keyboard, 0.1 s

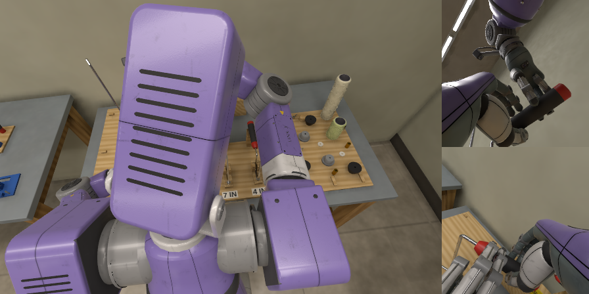R -217 484 570, -2 100 -1, -40 0 92, 20, tips 15 29 124, 23 64 126, 6 64 125, -10 42 56. L -253 488 548, -40 -15 90, -6 99 14, 29, tips 16 -23 124, 25 -67 125, 7 -67 125, -10 -43 56. Base. Camera 861, -5 84 55, 100 6 0

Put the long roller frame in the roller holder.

R> x15 L> d1 s2 z23 thumb 0 5 -1 index -1 -4 0 middle 0 -4 0 ring 0 2 1
